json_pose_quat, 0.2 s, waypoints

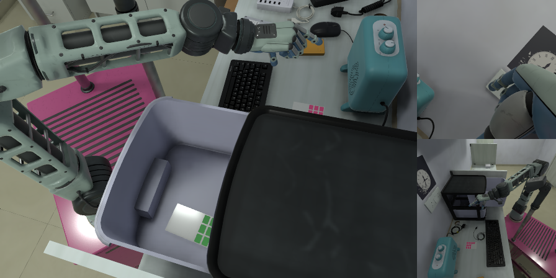R 388 485 393, 23 51 -83, 43 71 55, 61, tips 13 -11 103, 13 89 104, 5 37 63, -8 34 56, -18 33 50. Camera 758 139 910, -47 15 -87, 47 88 -10
{"arm": {"position": [0.388, 0.485, 0.393], "rotation": [0.047, 0.246, 0.925, 0.287], "gripper": 0.061, "thumb": [0.013, -0.011, 0.103], "index": [0.013, 0.089, 0.104], "middle": [0.005, 0.037, 0.063], "ring": [-0.008, 0.034, 0.056], "little": [-0.018, 0.033, 0.050]}}

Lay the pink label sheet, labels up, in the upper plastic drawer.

{"arm": {"position": [0.366, 0.506, 0.345], "rotation": [0.033, 0.233, 0.936, 0.261], "thumb": [0.013, -0.010, 0.103], "index": [0.014, 0.089, 0.104], "middle": [0.005, 0.036, 0.063], "ring": [-0.008, 0.034, 0.055]}}
